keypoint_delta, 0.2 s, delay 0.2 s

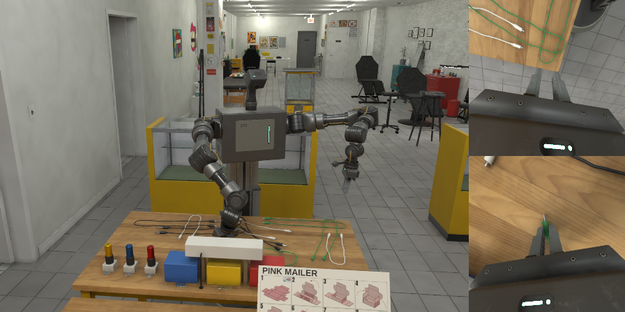R -58 927 1592, -23 91 35, 84 0 55, 10. L 558 740 1817, -14 99 1, 9 0 100, 23. Base. Camera 943, 0 30 96, 100 0 0

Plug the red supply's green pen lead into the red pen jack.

R499492500509500506492500495 L500500500 B500500500
